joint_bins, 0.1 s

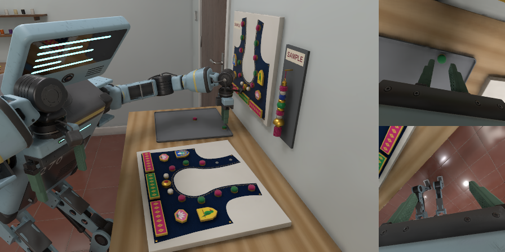R joints 150 52 -76 126 -56 106 -99, 357 -213 218, 0 0 -100, 0 -100 0, 110. L joints 118 68 -71 65 -97 100 -153, 538 596 54, 0 0 -100, 50 -87 0, 32. Torso joints 283. Base. Camera 811 -576 590, -33 84 -43, 93 36 -1

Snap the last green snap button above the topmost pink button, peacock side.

129 128 128 127 129 129 128 255 133 129 116 129 133 122 129 73 127 128 128 128
